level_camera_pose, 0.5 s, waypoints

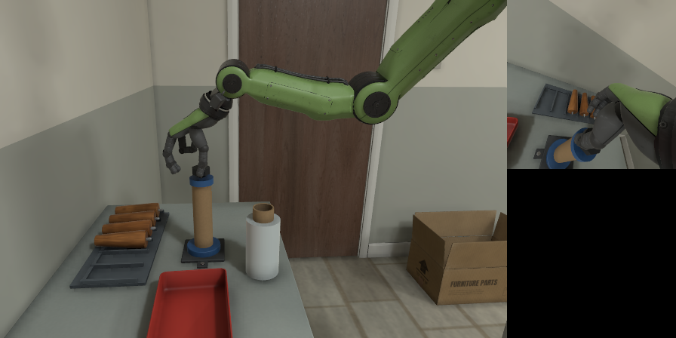R -144 237 740, 0 100 -1, -96 1 29, 48, tips 25 14 124, 24 76 125, 7 76 125, -10 40 66. Camera 1251, 0 30 95, 100 -1 0
R464559435500600499404501529048t500500500i500500500m500500500r500500500

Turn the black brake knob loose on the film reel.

R478559441499600499406500535043t488505499i499501500
